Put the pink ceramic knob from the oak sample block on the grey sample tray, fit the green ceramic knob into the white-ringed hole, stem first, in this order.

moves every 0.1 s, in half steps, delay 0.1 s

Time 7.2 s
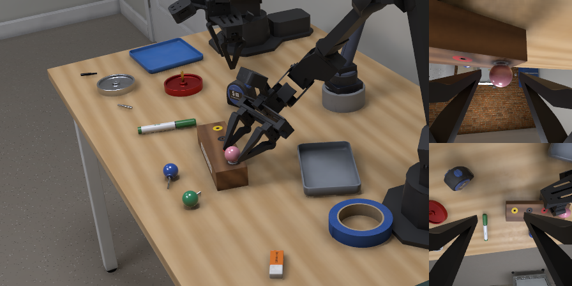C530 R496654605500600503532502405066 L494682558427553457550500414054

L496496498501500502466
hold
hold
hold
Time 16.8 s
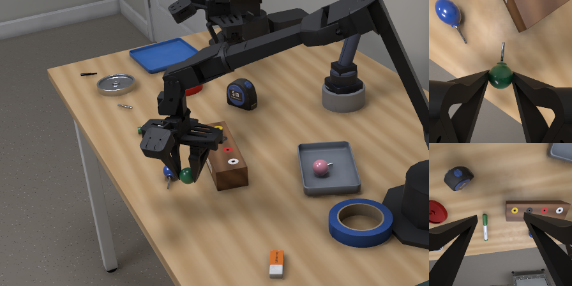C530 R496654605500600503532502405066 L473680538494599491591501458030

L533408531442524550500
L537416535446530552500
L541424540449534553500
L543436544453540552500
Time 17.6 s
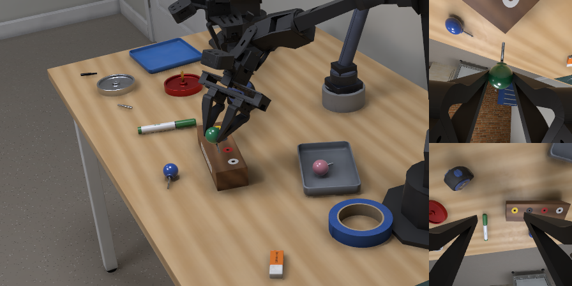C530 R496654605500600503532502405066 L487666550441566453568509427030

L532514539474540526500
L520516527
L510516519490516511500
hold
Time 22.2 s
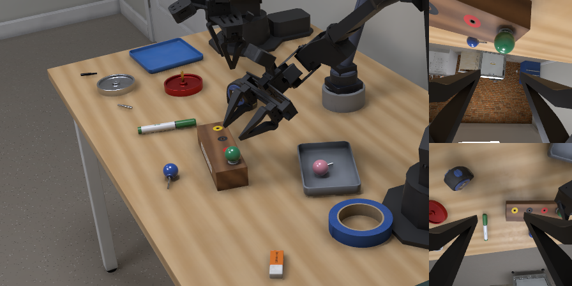C530 R496654605500600502532502405066 L495665559422548460550509414056

L504438509
L501458509505502504500
hold
hold
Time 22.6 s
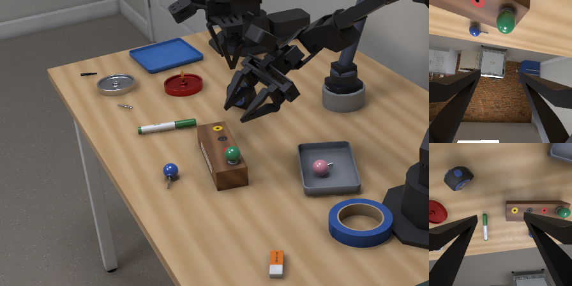C530 R496654605500600502532502405066 L496659559422548460550509414056

hold
hold
hold
hold
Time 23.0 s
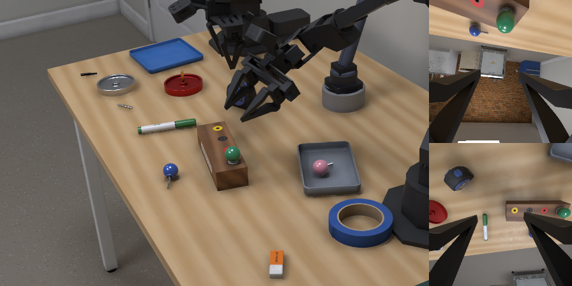C530 R496654605500600502532502405066 L496659559422548460550509414056

hold
hold
hold
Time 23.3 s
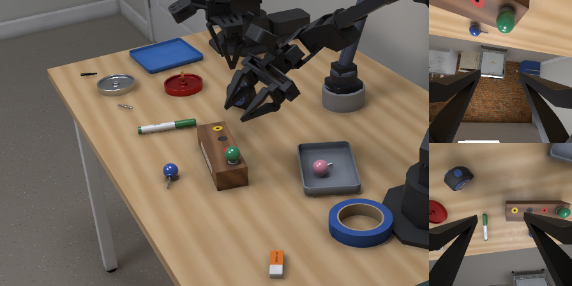C530 R496654605500600502532502405066 L496659559422548460550509414056

hold
hold
hold
hold
hold
hold
hold
hold
hold
hold
hold
hold
hold
hold
hold
hold
hold
hold
hold
hold
hold
hold
hold
L498476508
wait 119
done
